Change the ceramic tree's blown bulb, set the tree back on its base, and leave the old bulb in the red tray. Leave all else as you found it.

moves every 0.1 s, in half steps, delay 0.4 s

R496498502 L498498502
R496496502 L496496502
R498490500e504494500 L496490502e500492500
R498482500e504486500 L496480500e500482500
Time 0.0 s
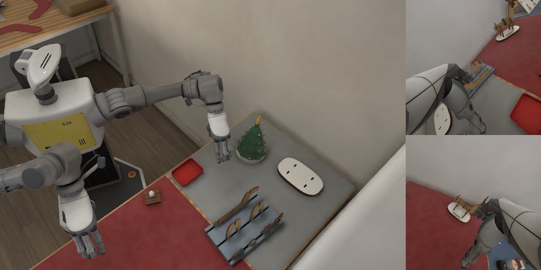C552 R433703319500600500534500406104t509490633i525612635m507613635r489613631e339670332 L519724407500600500466500594104t509510633i525388635m507387635r489387631e504727500

R496474502e504478500 L498474500e500474500
R496470502e504472500 L498468502e500470500
R496460502e504464500 L498460502e500462500
R498452502e504458502 L496452502e500454498
R496446502e504454504 L496446502e502450498
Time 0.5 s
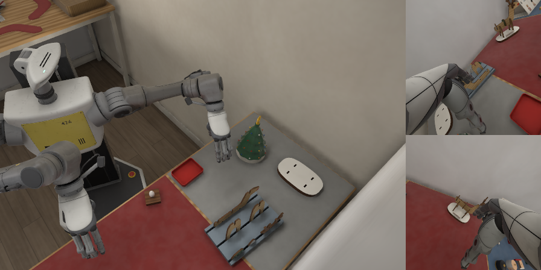C552 R433701319500600500534500406104t509490633i525612635m507613635r489613631e339669332 L518722407500600500466500594104t509510633i525388635m507387635r489387631e504726500

R496446502e504454504 L496444500e502450496
R496450502e504456502 L498448500e502452496
R498452500e506458502 L498450500e502452498
R498456500e506460500 L498456502e500456500
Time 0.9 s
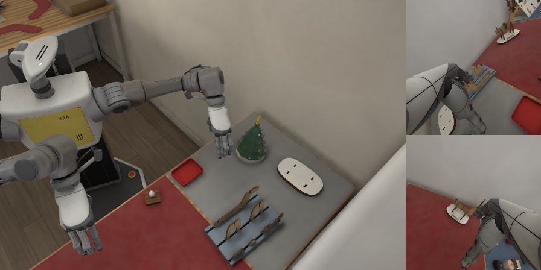C552 R433693319500600500534500406104t509490633i525612635m507613635r489613631e339661332 L519715407500600500466500594104t509510633i525388635m507387635r489387631e504718500

R498456502e504460500 L496456502e500458500
R496456502e504458500 L496456502e500456500
R496454502e504456502 L496452502e500454500
R496454502e504458500 L498454502e500456500
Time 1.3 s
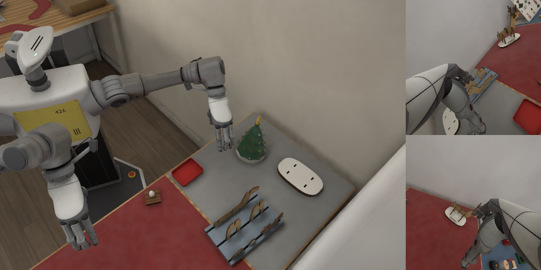C552 R433683319500600500534500406104t509490633i525612635m507613635r489613631e339652333 L519704407500600500466500594104t509510633i525388635m507387635r489387631e505708499

R496452502e504458500 L498452502e500454500
R496452502e504456502 L498452502e500454500
R496458502e504460500 L496456502e500458500
R498456502e506458500 L496456500e500456500
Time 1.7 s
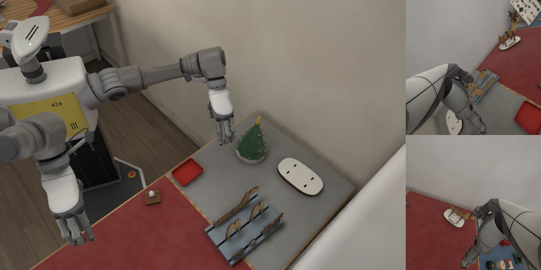C552 R433674319500600500534500406104t509490633i525612635m507613635r489613631e339643333 L518695407500600500466500594104t509510633i525388635m507387635r489387631e505699500

R498452502e506456500 L496452500e500452500
R496448502e504454502 L498448502e500450498
R496452502e504458502 L496452502e500454500
R496456502e504460502 L496454502e500456500
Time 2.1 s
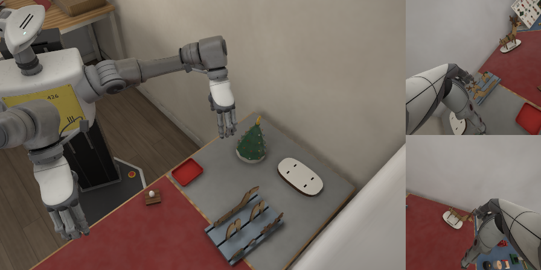C552 R433665319500600500534500406104t509490633i525612635m507613635r489613631e339634333 L519686407500600500466500594104t509510633i525388635m507387635r489387631e505690500

R496458502e504462500 L496458502e500458498
R496458500e504460500 L498458502e500458500
R496456500e504458500 L496456500e500456498
R496454502e506458500 L496452502e500454498
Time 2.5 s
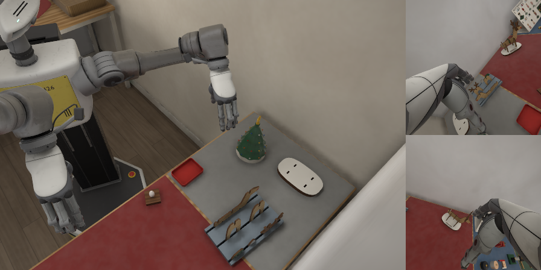C552 R433655319500600500534500406104t509490633i525612635m507613635r489613631e339624333 L519676407500600500466500594104t509510633i525388635m507387635r489387631e505681500

R496452502e506456500 L496450502e500452498
R496450502e506454502 L496450502e500452500
R496452502e506456502 L496452502e500452500
R496456502e506460500 L498456502e500456500
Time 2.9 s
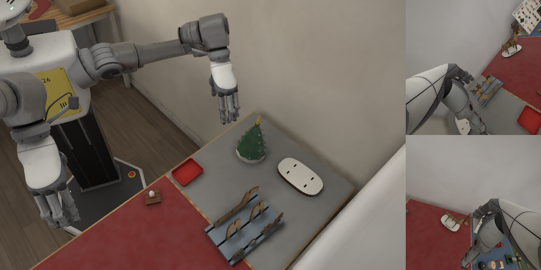C552 R433648319500600500534500406104t509490633i525612635m507613635r489613631e339615332 L519669407500600500466500594104t509510633i525388635m507387635r489387631e505672500

R496454502e506458500 L498454502e500454498
R498452502e506454502 L496450500e502452498
R496452502e506456502 L496450500e500452498
R496454502e504458502 L496454502e500454500
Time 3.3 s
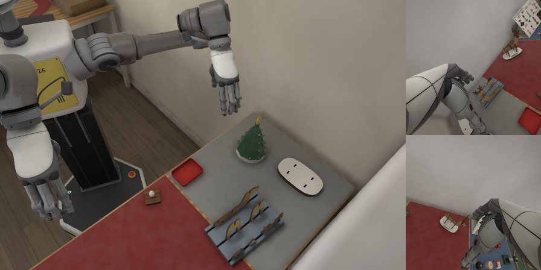C552 R433637319500600500534500406104t509490633i525612635m507613635r489613631e339606333 L518658407500600500466500594104t509510633i525388635m507387635r489387631e505662500

R496456502e504460500 L496456502e500458500
R496460502e504460498 L496460502e500458500
R496466502e504464496 L496466502e498462502
R496474500e504472498 L496474502e498470502
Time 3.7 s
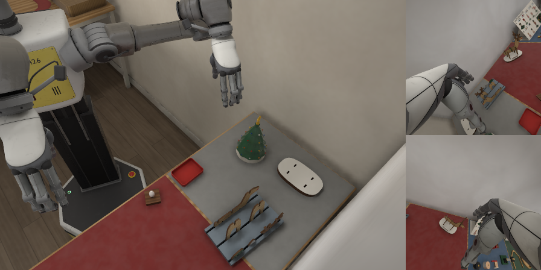C552 R433628319500600500534500406104t509490633i525612635m507613635r489613631e339597332 L519649407500600500466500594104t509510633i525388635m507387635r489387631e505653500

R496482500e506484500 L496480502e500480500
R496488502 L496488502
R496494502
hold
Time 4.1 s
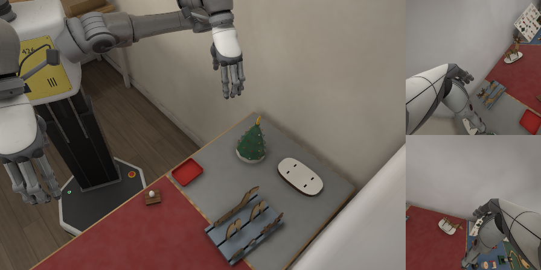C552 R433620319500600500534500406104t509490633i525612635m507613635r489613631e339588332 L519641407500600500466500594104t509510633i525388635m507387635r489387631e504645500

hold
hold
B502501505
B506505517
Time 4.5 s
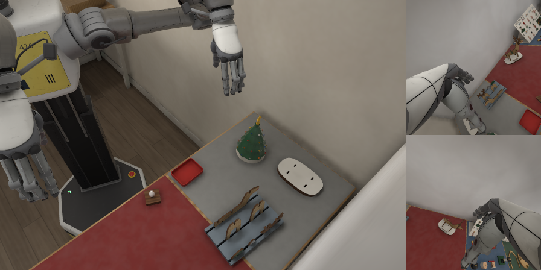C552 R433618319500600500534500406104t509490633i525612635m507613635r489613631e339586332 L519639407500600500466500594104t509510633i525388635m507387635r489387631e504643500

B511510534
B515514550
L508502502 B519517562
B521520569
B522521572
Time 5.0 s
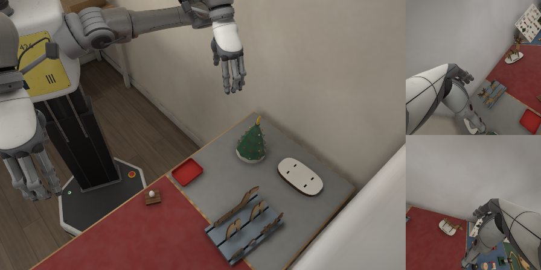C552 R434618319500600500535500406104t509490633i525612635m507613635r489613631e342586331 L519639409500600500465500594104t509510633i525388635m507387635r489387631e504643502

B521520569
R489494502 B519517562
B515514549
B510509534
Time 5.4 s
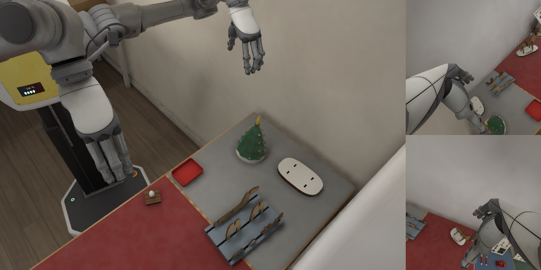C552 R467618330500600500551500414104t509490633i525612635m507613635r489613631e372586326 L535639433499600500449500586104t509510633i525388635m507387635r489387631e503643522

B505504516
hold
hold
hold
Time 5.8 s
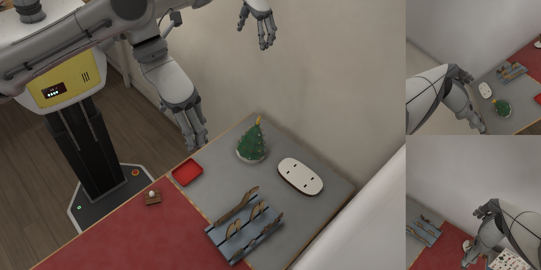C552 R497618348499600500565500424104t509490633i525612635m507613635r489613631e403585326 L545639460499600500435500576104t509510633i525388635m507387635r489387631e499643542

hold
hold
hold
hold
